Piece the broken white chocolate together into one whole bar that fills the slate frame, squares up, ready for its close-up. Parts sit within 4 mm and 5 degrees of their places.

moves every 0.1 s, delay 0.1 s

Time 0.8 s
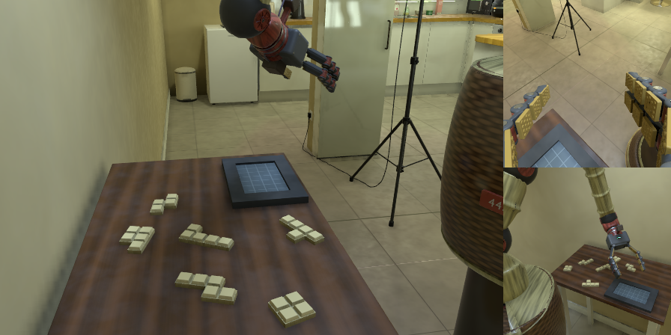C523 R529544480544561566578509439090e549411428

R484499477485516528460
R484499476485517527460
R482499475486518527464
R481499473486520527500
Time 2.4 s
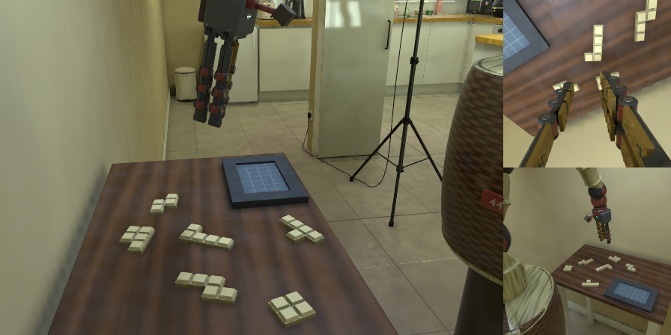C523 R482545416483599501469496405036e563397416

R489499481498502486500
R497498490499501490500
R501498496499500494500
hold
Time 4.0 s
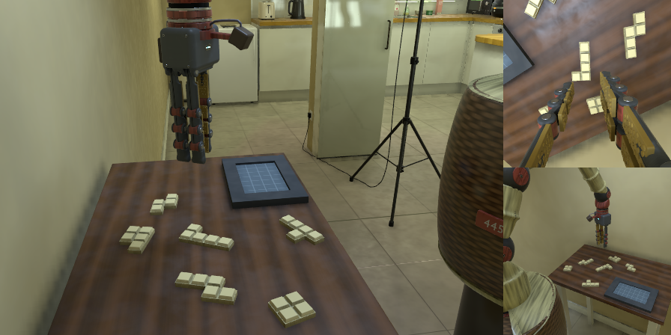C523 R478558410500600500467500406036e554414414

R502514500e496519499
R502514500e496519499
R501513500e497518499
R501514499e497519499
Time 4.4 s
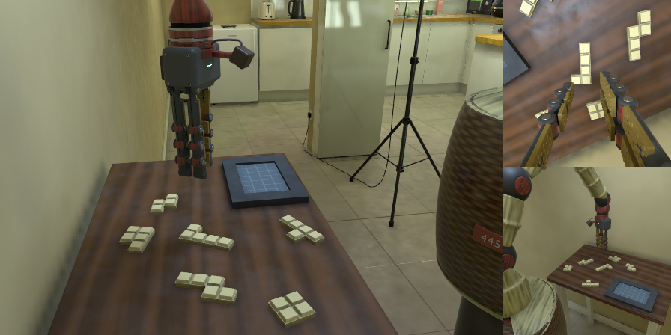C523 R479565410500600500467500406036e554421414

R502513499e497519499
R502514500e496519499
R501513500e496518499
R502513500e496518499
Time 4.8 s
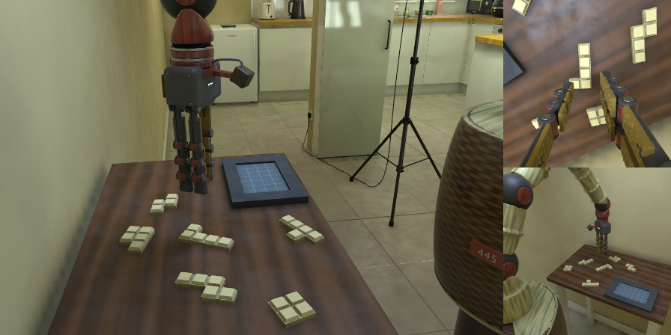C523 R479572410500600500467500406036e554428414

R502512500e497517499
R502511500e497517499
R501512499e496518499
R501512499e497518499
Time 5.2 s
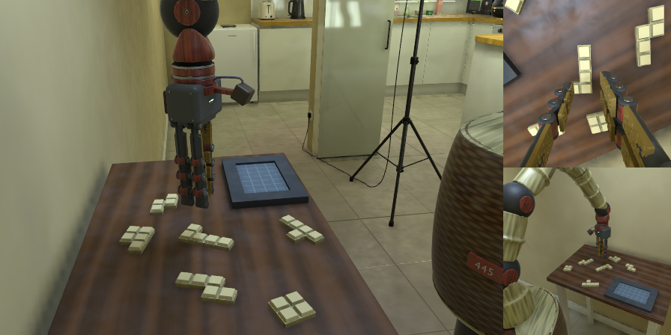C523 R479578410500600500467500406036e554434414

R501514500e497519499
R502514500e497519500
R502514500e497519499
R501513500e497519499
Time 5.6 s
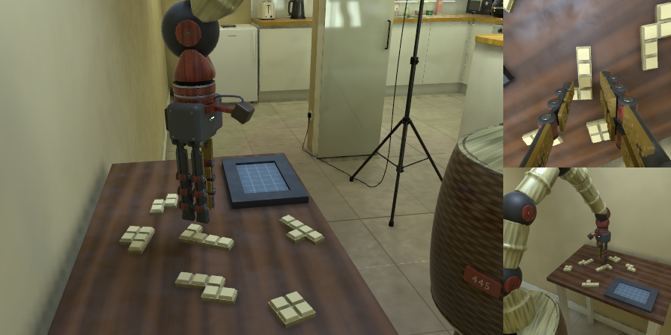C523 R479584410500600500467500406036e554441414

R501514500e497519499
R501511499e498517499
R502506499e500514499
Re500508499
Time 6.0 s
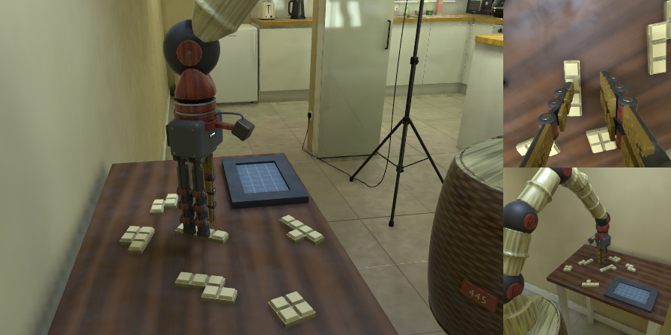C523 R479590410500600500467500406036e555447414

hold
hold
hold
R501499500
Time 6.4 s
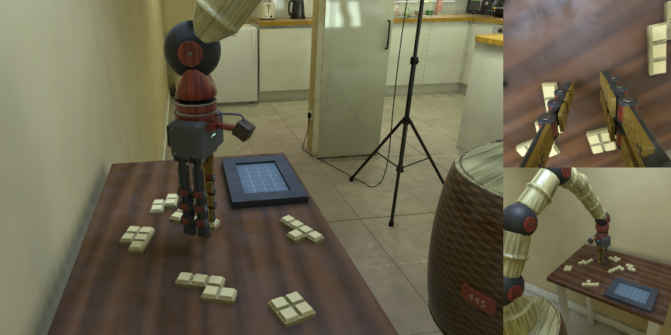C523 R479590410500600500467500406036e555447414

hold
R500498503
R497499510
R491499522
